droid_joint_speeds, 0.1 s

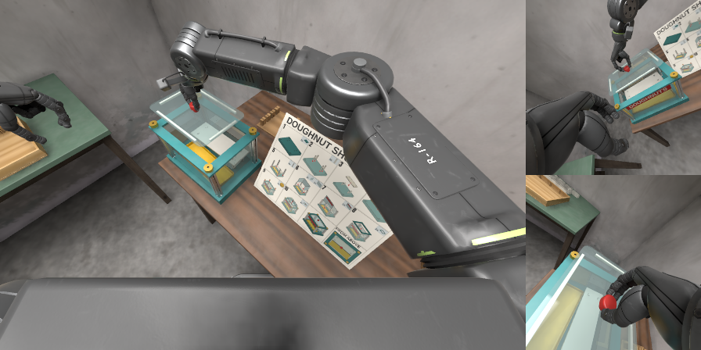R joints 92 -11 -93 54 74 -57 37, 587 200 297, -1 0 -100, 82 57 -1, 20, tips 13 24 105, 20 56 105, 6 57 105, -9 36 47, -18 35 43. L joints 127 102 -103 118 99 -77 -6, 394 412 389, 0 0 -100, -91 42 0, 35, tips 13 -16 105, 20 -63 106, 5 -63 105, -8 -34 56, -18 -33 50. Torso joints 792. Base. Head 0 58. Camera 122 5 667, 52 0 -85, 0 -100 0

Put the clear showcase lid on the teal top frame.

[-0.31, -0.05, -0.01, -0.11, -0.29, 0.14, 0.02, 0.93, 0.000, 0.000, 0.000, 0.000, 0.000, 0.000, 0.000, 0.000, 0.000, 0.000, 0.000, 0.000, 0.000, 0.000, 0.000, 0.01, 0.01, -0.01, 0.00, 0.00, 0.00, -0.01, 0.57, 0.000, 0.000, 0.000, 0.000, 0.000, 0.000, 0.000, 0.000, 0.000, 0.000, 0.000, 0.000, 0.000, 0.000, 0.000, 0.001, 0.000, 0.000, 0.00, 0.00, 0.00]
